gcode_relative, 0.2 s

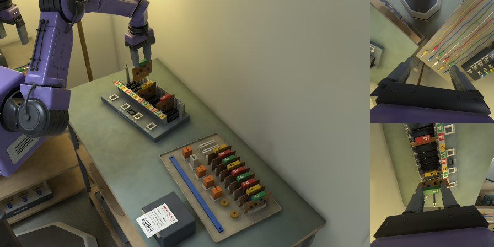R 578 -239 206, -1 -1 -100, -92 39 0, 43. L 444 217 266, 0 0 -100, 0 100 0, 94. Base. Camera -435 -858 1018, 66 29 -69, 40 -91 0

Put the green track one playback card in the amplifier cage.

T1 G91 G1 X15.8 Y36.3 Z-4.4 A0.0 B0.0 C0.3 S29.7
